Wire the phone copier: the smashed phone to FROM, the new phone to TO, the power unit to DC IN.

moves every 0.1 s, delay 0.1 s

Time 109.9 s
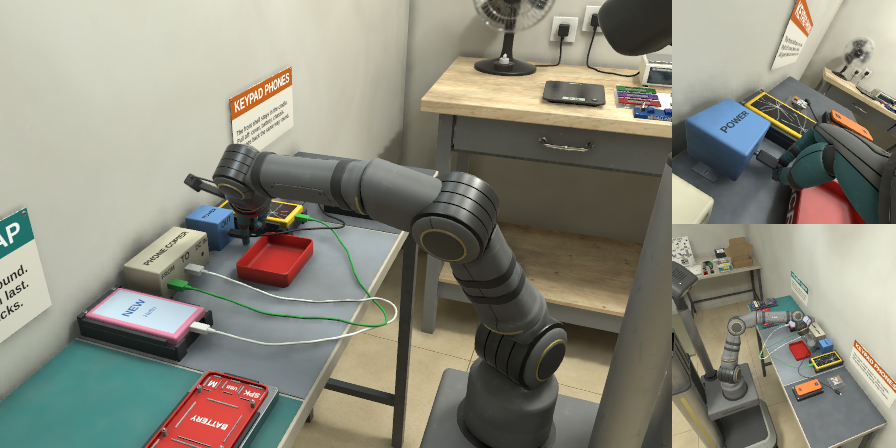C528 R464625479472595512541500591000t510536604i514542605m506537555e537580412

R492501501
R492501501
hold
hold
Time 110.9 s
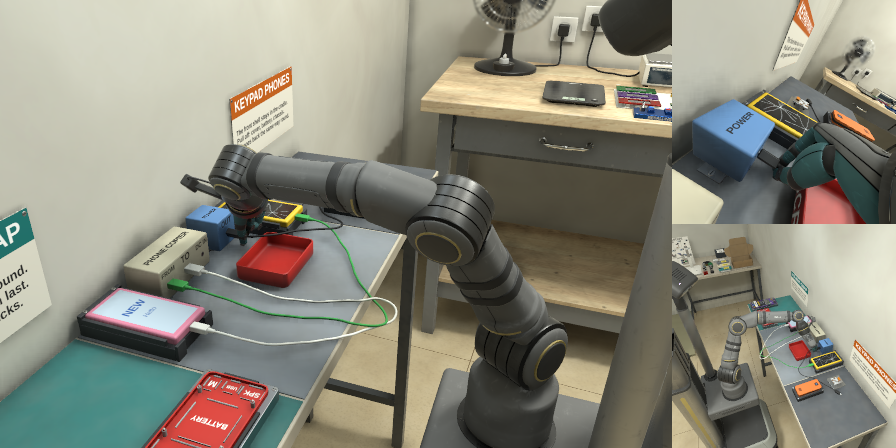C528 R462625480472595513542500591000t509537603i514542605m506537553e535581412

R492500500
R492500500
hold
hold
R494500500t505514494i503483492m500501500
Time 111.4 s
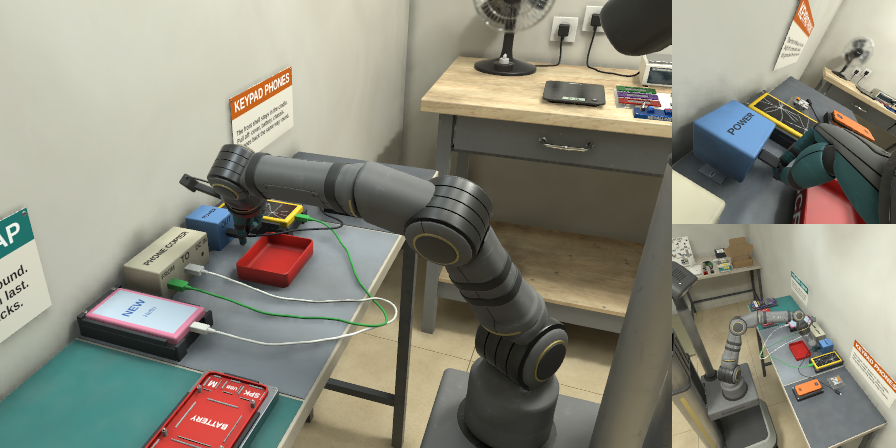C528 R462625480472595513542500591000t509537603i514543605m506537553e535582412

R497500500t504501499i501496498m500500503
R499500500t504487501i499512500m500500508
R501500501t504481502i499516500
R502497501t502484501i499517499m500500503
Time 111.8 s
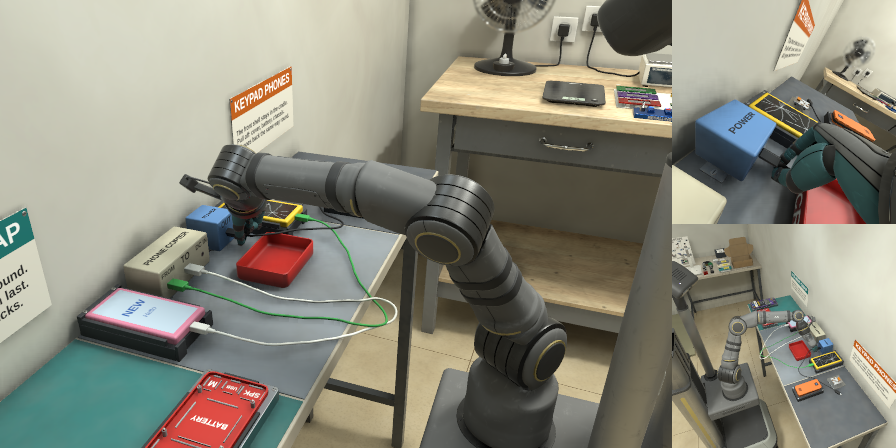C528 R462625479472595512541500591000t511535603i514545605m506537557e536581412

R504494501m500500502
R503490500i500503500
R503488500t500499500i500499501
R503488500m500500501
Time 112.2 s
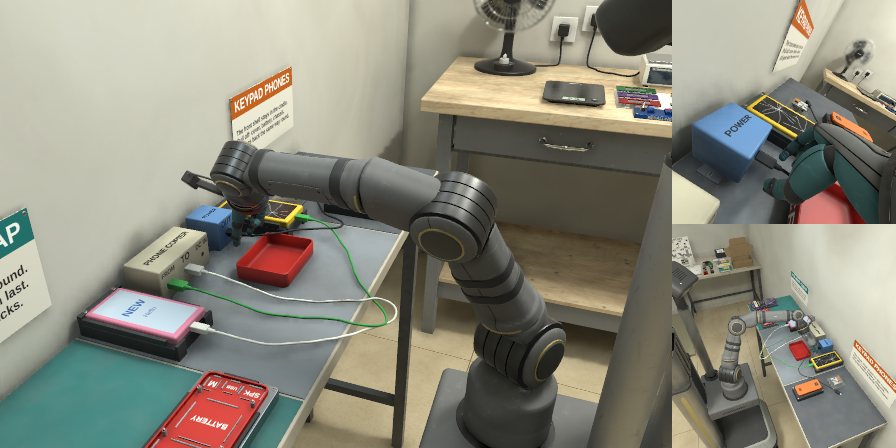C528 R463623479472595512541500591017t513519604i513561605m506537561e537580412

R503489500
hold
hold
hold
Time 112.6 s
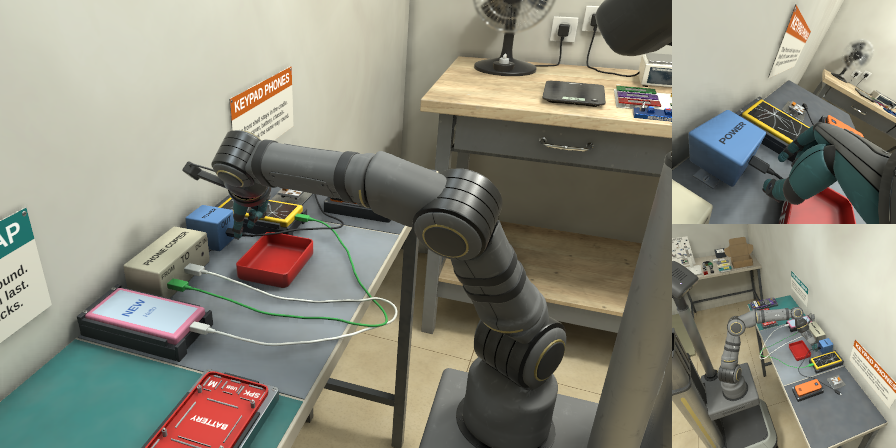C528 R464620479472595512541500591016t513519604i513560606m506537562e538580412

hold
R500495501500498499500t500494500i500505500
R501491502500495498500t500491500i500508500
R503488510499488496500
R506490518498481494500t500496500
R510493528498474492500
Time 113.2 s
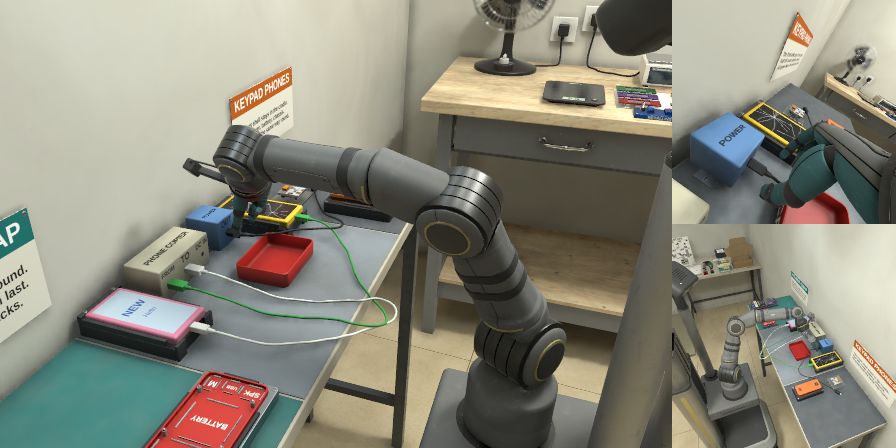C528 R464618480473596511536499593027t513512604i513566606m506537562e539579414

R512496532498469491500
R513498535499467490500
R513499535500466490500
R513499535502466490500
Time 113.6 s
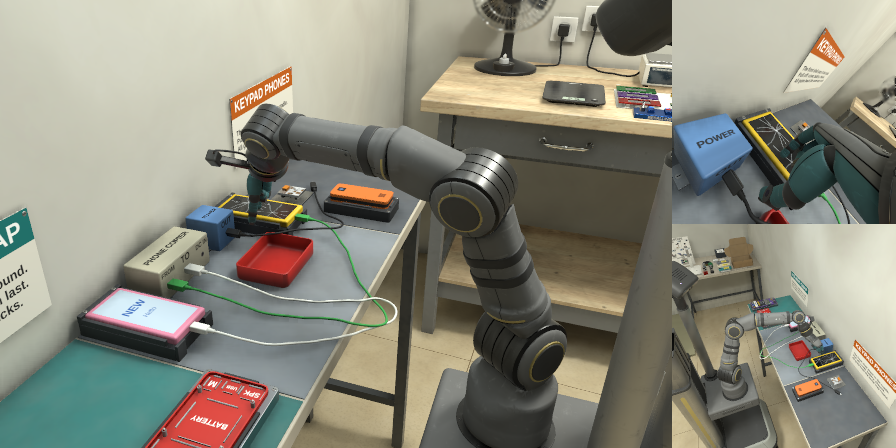C528 R467616488480598502508500600029t513511604i513567606m506537562e545575421

R513499535503466490500
R513499535504467490500
R513499535505467490500
R513499534506467491500
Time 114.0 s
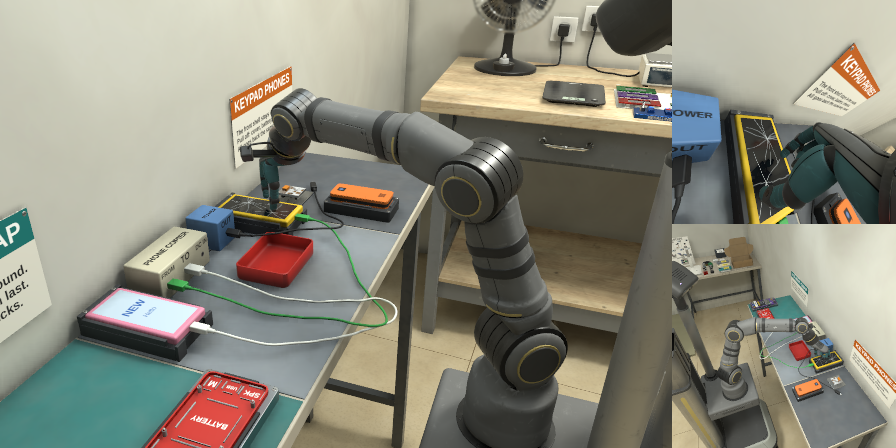C528 R473616501494600498464500593029t513511604i513567606m506537562e547575427

R513499534507466491500
R513500534507466492500
R514500534508466492500
R514500533509466493500
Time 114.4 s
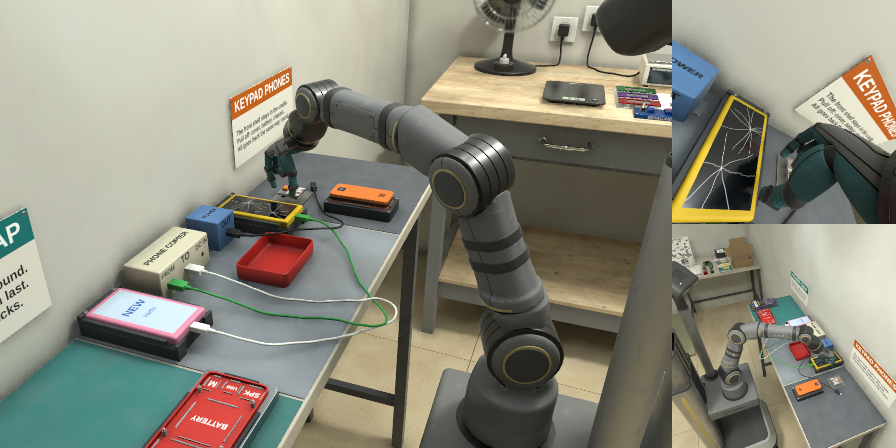C528 R477616511503600503434500575029t513511604i513567606m506537562e545576434

R514500533509466494500
R514500533510466496500
R515500533510466497500
R515500533511466498500
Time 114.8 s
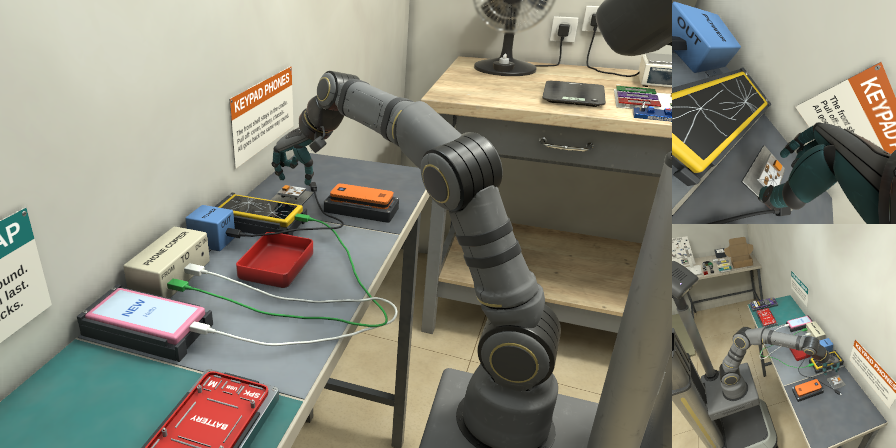C528 R482616523508598515410500544029t513511604i513567606m506537562e544578442

R515500532511467498500
R514502530510470499500
R513502526508474499500
R509503519506482500500
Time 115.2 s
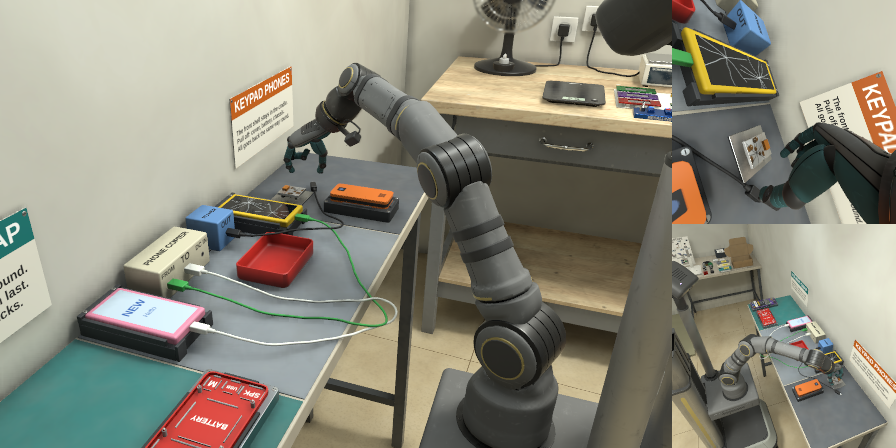C528 R487616536500595531400500501029t513511604i513567606m506537562e544583453

R506504513504489500500
hold
R501502503
hold
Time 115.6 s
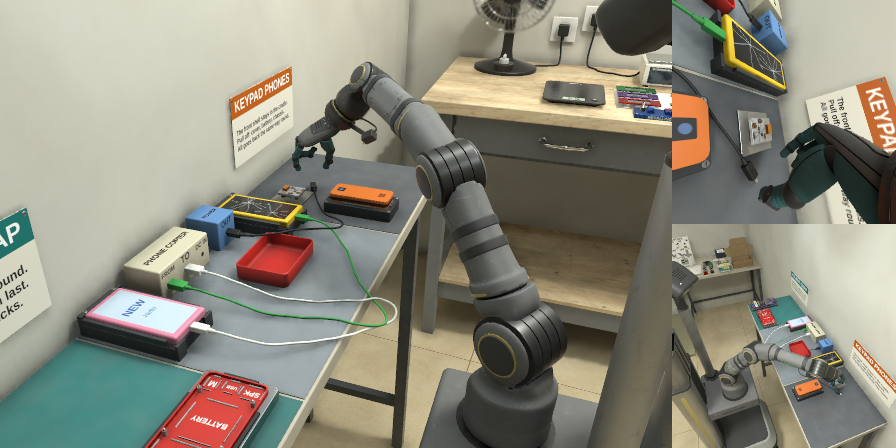C528 R490617542494593536401500484029t513511604i513567606m506537562e545586460

hold
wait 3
R500499499
hold
hold
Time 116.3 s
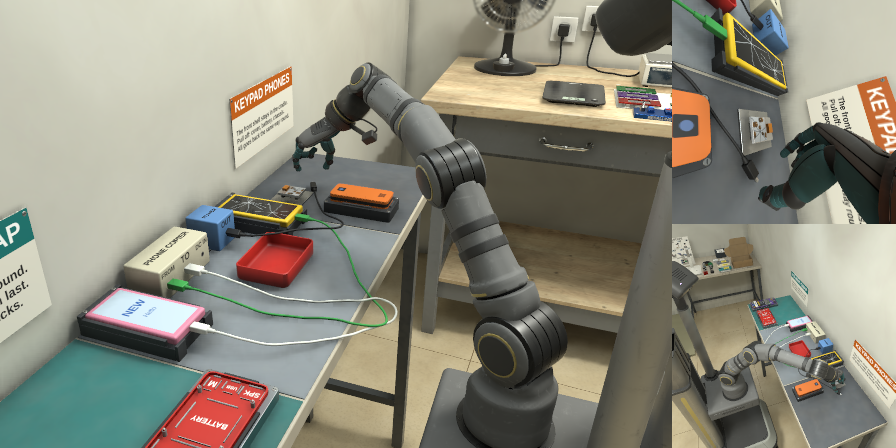C528 R490617542494593536401500484029t513511604i513567606m506537562e544586460

hold
R499504499t500504500i500497500
R500509499500501500500t500506500i500495500
R500516499500502500500t500506500i500495500
R500520499500503500500t500505500i500494500
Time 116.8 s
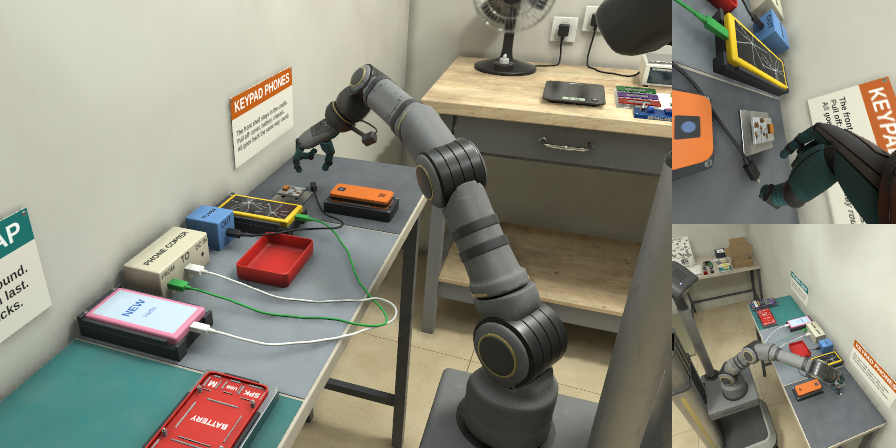C528 R490618541494593536401500484025t513514604i513565606m506537562e545586459

R500520499500503500500t500504500i500494500
R500518499t500504500i500494500
R500513500t500504500i500494500
R500509500t500504500i500494500
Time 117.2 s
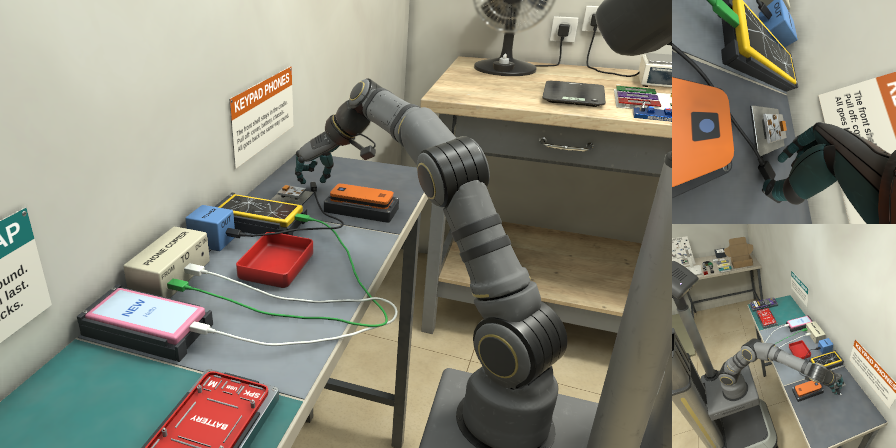C528 R490625541495593536401500487016t513519604i513558606m506537562e545584457

Rt500504500i500494500
Rt500504500i501493500
Rt500504500i501493500
Rt500504500i501493500
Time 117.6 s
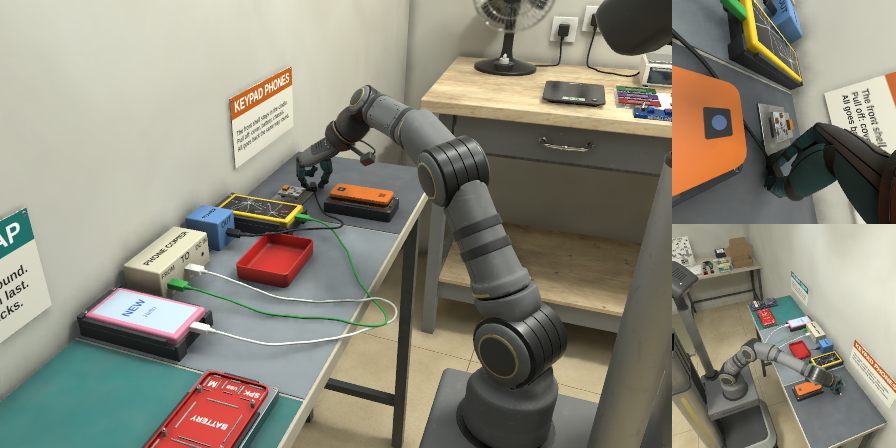C528 R490627541495593536401500487008t513523605i513551606m506537562e545584457

Rt500505500i501493499
Rt500503499i501494498
Rt501510497i502488495m500500498
Rt501512496i502487495m500500497
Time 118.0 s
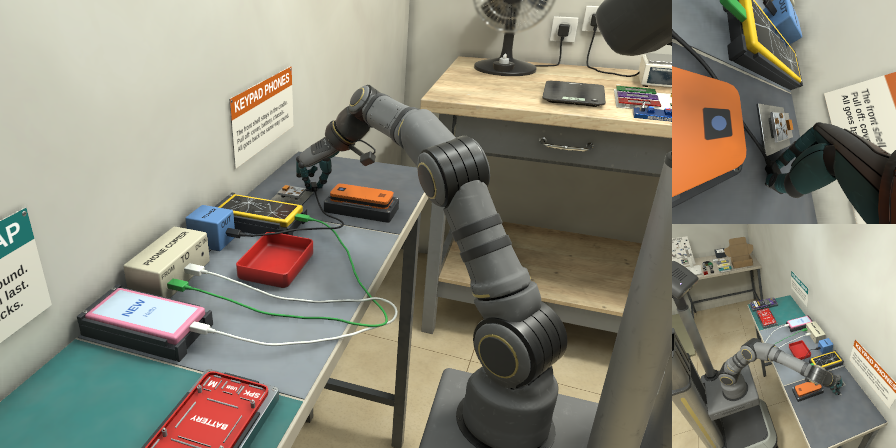C528 R490627541495593536401500487003t513525605i514547606m506537562e545584457

Rt501510497i501491496
Rm500500497
hold
Rm500500497
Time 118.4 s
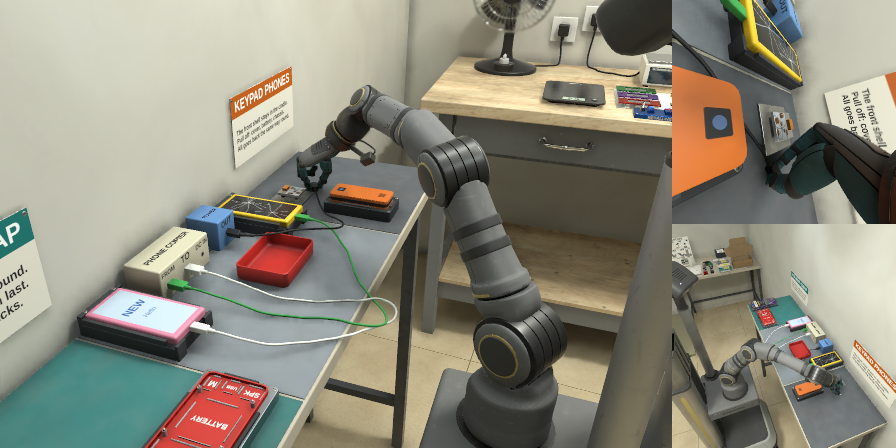C528 R490627541495593536401500487003t513526604i514546605m506537559e545584457

R499496500
R499491499
R498481495499497500500m500500498
R496471489499492500500
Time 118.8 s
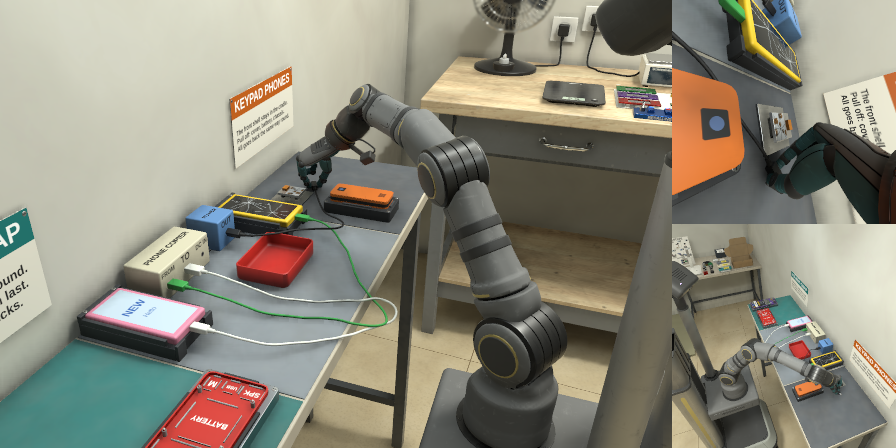C528 R490626541495593536401500487003t513526604i514546605m506537556e545584457

R492459478499485499500
R487452465499480499500m500500498
R482457450499477499500t501510497i502489496m500501498
R477469439498476500500t501512496i502487495
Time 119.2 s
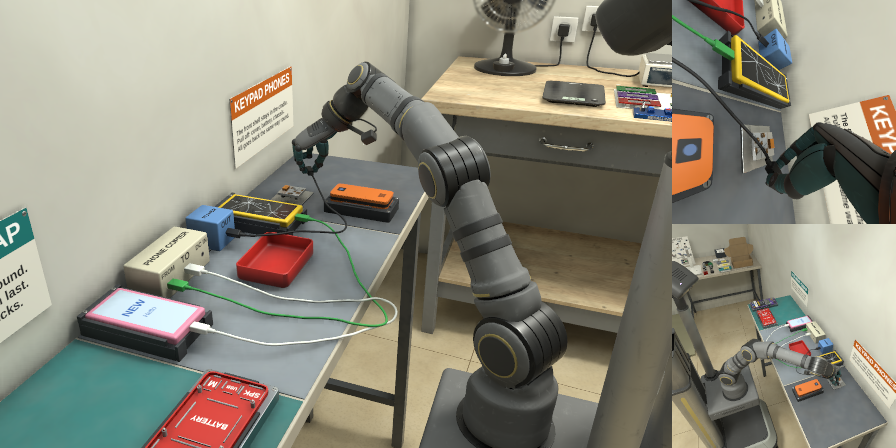C528 R487614534491594534404501473003t513526604i514546605m506537554e545585458

R474484432498476500500t501514495i502485494
R473493429498476500500t501516494i503484493
R473498427499475499500t502518494i504482492
R473499427499475499500t502519493i504480491
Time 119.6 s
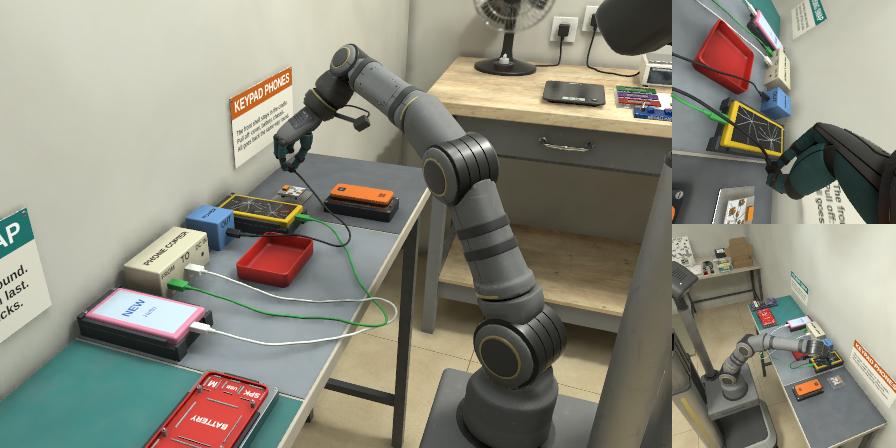C528 R479606512482594529415500448002t513527604i513546605m506538553e546580450

R473500427498475499500
R473500428498476499500t502517494i503483492
R473503428498476499500t502515495i503485494
R473507430499476499500t502513496i502487495e491499485
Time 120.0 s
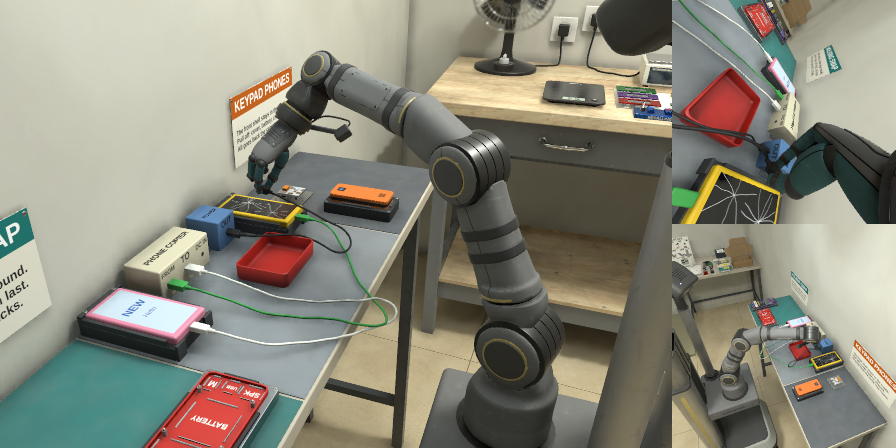C528 R469606487476595521434500425002t512527604i514545606m506538553e547577443

R475519437499476499500t502509498i499491497
R478531448499478499500
R483536465499483499500
R487533480499489499500t503509497i502490496
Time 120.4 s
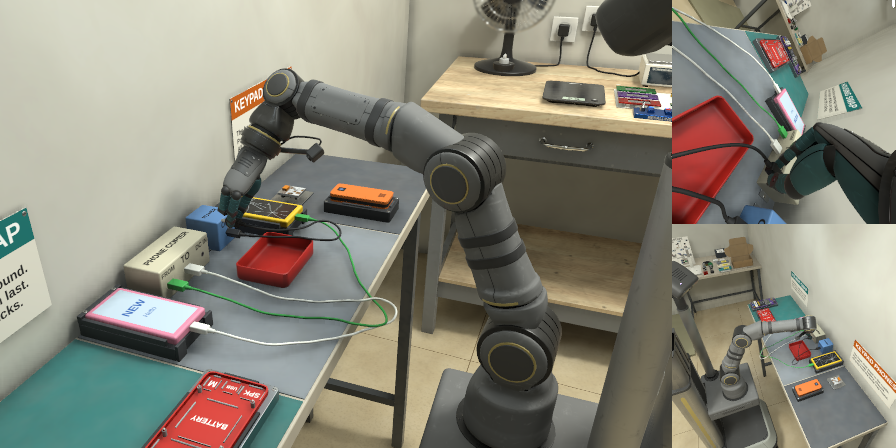C528 R460611464472595513457500410003t512526604i513546606m506538553e544577438

R490523492
R493515498
R496508501
hold
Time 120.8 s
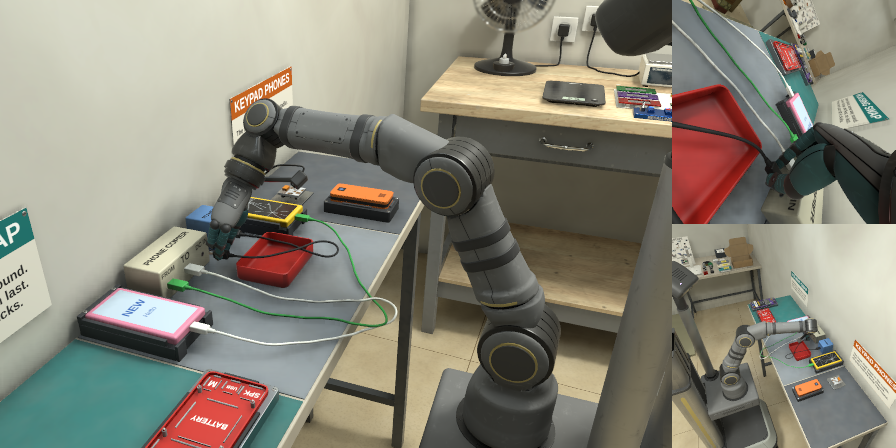C528 R456620459472596510466500406003t513526604i514546606m506538553e541578438

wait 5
R500499501
hold
hold
hold
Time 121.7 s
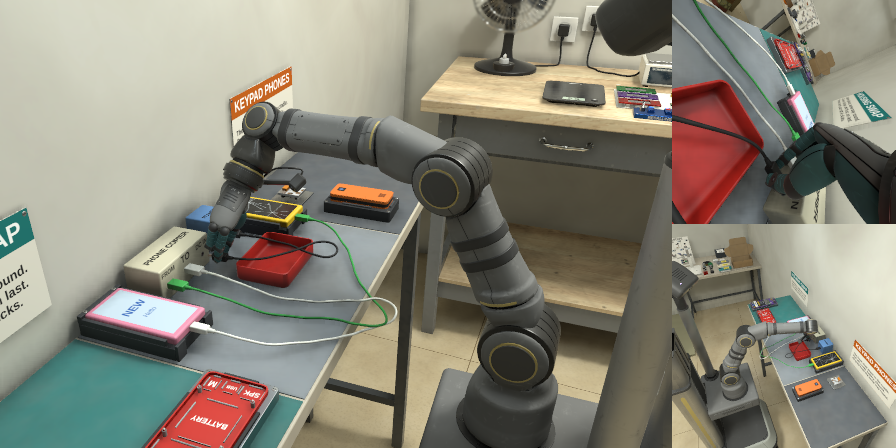C528 R456621459472596510466500406003t513526604i514546606m506538553e541579439

R497500501500500501500
R495500502501500501500
R493501503
R494500503
R495500502
